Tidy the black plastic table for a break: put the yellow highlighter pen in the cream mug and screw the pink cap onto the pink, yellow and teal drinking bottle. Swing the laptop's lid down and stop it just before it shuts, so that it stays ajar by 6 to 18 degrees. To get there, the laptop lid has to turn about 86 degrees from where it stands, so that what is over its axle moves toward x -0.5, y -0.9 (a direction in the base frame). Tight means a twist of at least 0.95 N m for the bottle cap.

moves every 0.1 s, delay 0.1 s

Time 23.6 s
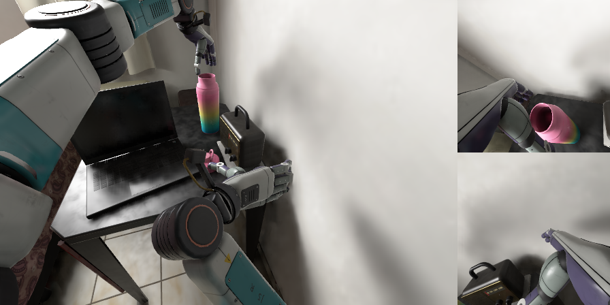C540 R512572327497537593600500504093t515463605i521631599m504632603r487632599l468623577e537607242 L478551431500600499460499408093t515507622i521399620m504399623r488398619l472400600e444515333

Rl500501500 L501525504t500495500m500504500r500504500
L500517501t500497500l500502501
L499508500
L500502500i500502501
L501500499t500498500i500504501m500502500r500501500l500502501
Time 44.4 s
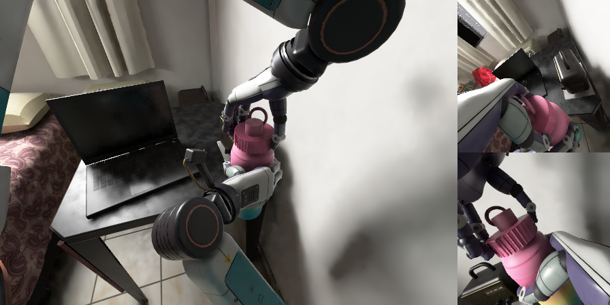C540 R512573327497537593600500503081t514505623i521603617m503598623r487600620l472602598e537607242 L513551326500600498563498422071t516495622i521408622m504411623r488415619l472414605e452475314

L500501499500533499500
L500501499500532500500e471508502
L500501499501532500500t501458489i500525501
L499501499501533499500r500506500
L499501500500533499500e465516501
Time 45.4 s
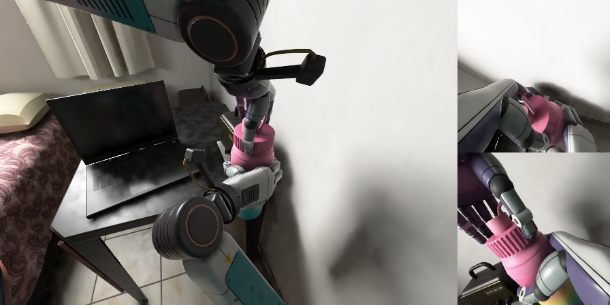C540 R512572327497537593600500503081t514505623i521603617m503598623r487600620l472602598e537607242 L513551325499600497454497411071t516495623i521408622m504411623r487417620l472415605e420489316

L499501500500532499500
L499501500500533499500
L499501500501533499500e485518498
L499500500501533498500t499457489r501503500
L499500500500533498500
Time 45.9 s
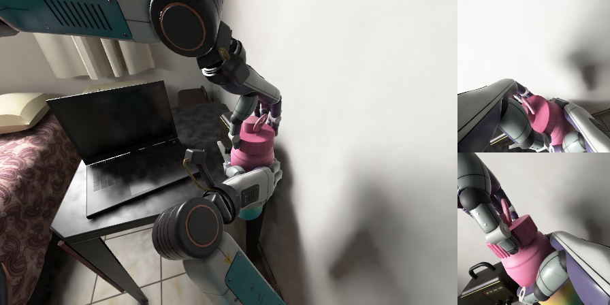C540 R512572327497538593600500503081t514505623i521603617m503598623r487600620l472602598e537607242 L513551325499600499409498459071t516495623i522408622m504411623r487417620l472415605e408502315

L499500500500532499500
L500500500500532499500r500505500
L500500500500533499500e507508508
L499501500500533499500
L499500500500533499500r500503500
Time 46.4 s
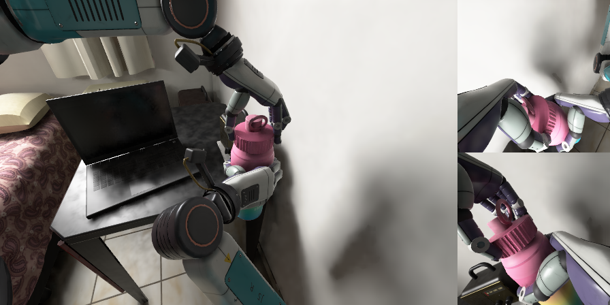C540 R512572327497538593600500503081t514505623i521603617m503598623r487600620l472602598e537607242 L513551325499600499401499513071t515495623i522408622m504411623r488417620l472415605e410507317

L499500500500533499500e518505512
L499500500499533499500
L500500500499533499500r501505499
L500501500500533499500e525502512
L500500500500532499500
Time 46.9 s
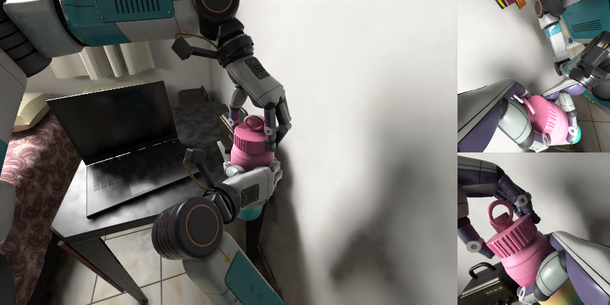C540 R512572327497538593600500503081t514505623i521603617m503598623r487600620l472602598e537607242 L512552325499600499431501572071t515495623i522408622m504411623r488417619l472415605e422510325

L499499500500532499500r500503500e526500510
L499500501500533499500
L500500500500532499500
Rt502539491i500496501m502479500r500491502 L501500500500527500500e524499506
L500500500500522500500
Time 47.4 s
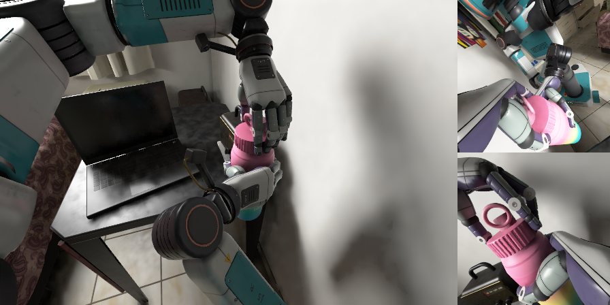C540 R512573327497538593600500503081t515505623i521603617m503598623r487600620l472602598e537607242 L512552325500600499483501598071t515495623i522408622m504411623r488417619l472415605e436510330

L500499500500520500500
L500500500500520500500r501505500
L500500500500520500500e516498502
L499500500500520500500
L499500500500520500500t497457489i499524501r501500500
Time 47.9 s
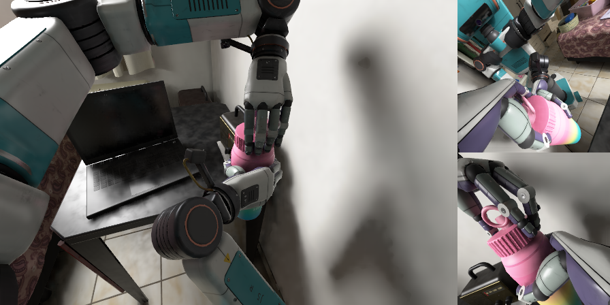C540 R512573327498538593600500503081t516505623i520604616m504598623r487600620l472602598e537607242 L512552325500600499517501599071t517495623i521408622m504411623r488418619l472415605e443510331

L499500500499520500500t495457488r500498500
Rt499538492m501479500r501491502 L499500500500520499500t493457488r500496500e512500501
L500500500500521499500t491457488r501501500
L500500500500519500500t489458488r500506500e513493499
L500500500500516500500t487458488m505515498r500506500e508488497
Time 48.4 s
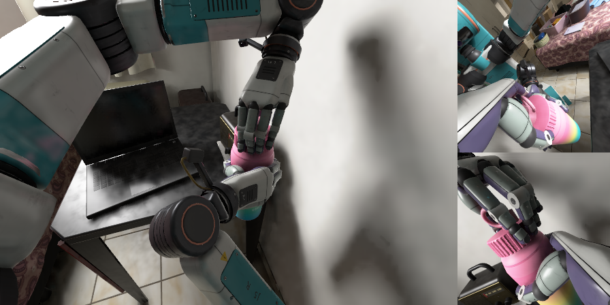C540 R512572327499538593600499501080t517505623i520603616m503597623r486600620l472602598e536606243 L512551326501600498549501587070t523494623i519407622m501412623r488416620l472415605e450510332

Rt497539491r502492501 L499500499500511500500t485458488i502526501r500504500
Lt483458487m505516498r501500500
Lt482458487i502525501
hold
L499500499500505500500t482458487m505516498r501504500
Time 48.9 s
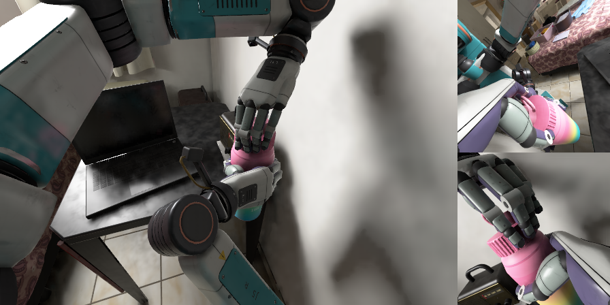C540 R512572327501538593600499500080t517505623i520603616m503597623r487599620l472602598e535606243 L512551325500600498559502581069t523494623i520408622m501412623r487417620l472415605e452507331

Rt495539491i501495502r502492501 L499500500500510500500e505496499
L500500500501514499500e507489497
L500500500501511499500
Rt496538491i502494502m502482500r502491502
hold
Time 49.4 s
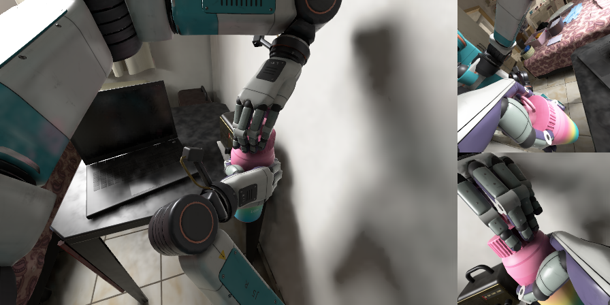C540 R512572327501537593600499499080t516506623i520605616m503596623r487599620l472602598e535606243 L512551326500600498566502575069t522494623i520408622m502412623r487417620l472415605e453504331

hold
Rt496528495i501495501m501486500r501493501 L500499499501501500500t483458487i502524501m506517498e500497499
Rt498510499i500499500m500495500r500497500 L500499499501497500500e499491497
Rt500499500i500501500m500501500r500501500 L500499499501495499500e497491497
Ri500501500l500501499 L500499499501493499500
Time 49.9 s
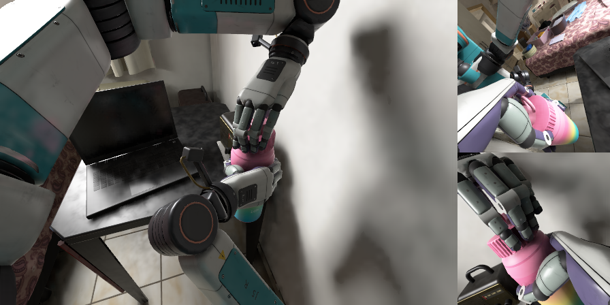C540 R512572327500537593600499500081t516505623i521605616m504597623r487599619l472602598e536606243 L512551326500600498561502579070t518494623i522408622m504411623r488416620l472415605e452502330

Rt499500500i500501499l500502499 L500500499500492500500t488458487i499522501m503518498e495498499
Rt499501500i500501499m500500501r500501500 L500499502500490500500t496459488i498520501m501518498r501506500
Rt499499500i501503498m500502500r500503500l500503498 L499496513501482500500t501459489i497519501
Rt499494499i501510494m500506500r500505499l500506496 L497494525503474500500t507460490r500507500e487497498
Rt499488499i501515491m500509498r500510496l500508494 L494493530504471500500t512460491i496519501m499519498r499508500e484496497
